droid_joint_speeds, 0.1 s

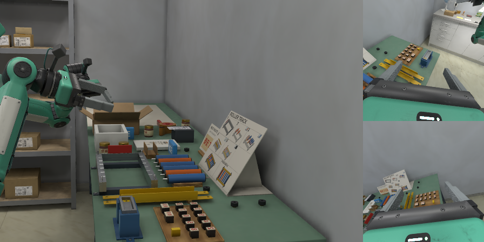R joints 8 63 51 140 -105 85 40, 426 -442 441, 96 9 -28, 2 -97 -25, 110. L joints 64 43 -40 132 -94 65 5, 467 43 350, 27 -83 -48, -96 -27 -8, 110. Torso joints 608. Base. Camera 260 -1568 600, 31 93 -19, 95 -31 3

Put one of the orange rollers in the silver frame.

[0.00, 0.00, 0.00, 0.00, 0.00, 0.00, 0.00, 0.00, 0.00, 0.00, 0.00, 0.00, 0.00, 0.00, 0.00, 0.00, 0.000, 0.130, -0.007, -0.29]
